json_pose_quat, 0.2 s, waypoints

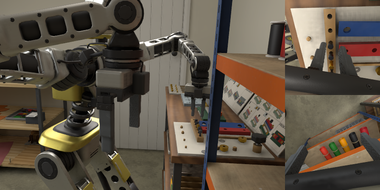R 291 -392 220, 0 0 -100, 0 100 0, 110. L 362 222 77, 0 1 -100, 100 1 0, 26. Base. Camera 464 -788 399, -31 92 -24, 94 33 2
{"right": {"position": [0.291, -0.392, 0.220], "rotation": [0.000, 0.000, 1.000, 0.000], "gripper": 0.110}, "left": {"position": [0.362, 0.222, 0.077], "rotation": [0.002, -0.703, -0.711, -0.004], "gripper": 0.026}, "base": [0.000, 0.000, 0.000]}

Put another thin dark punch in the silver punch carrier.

{"right": {"position": [0.291, -0.391, 0.221]}, "left": {"position": [0.361, 0.218, 0.062], "rotation": [-0.001, -0.706, -0.708, -0.001]}}
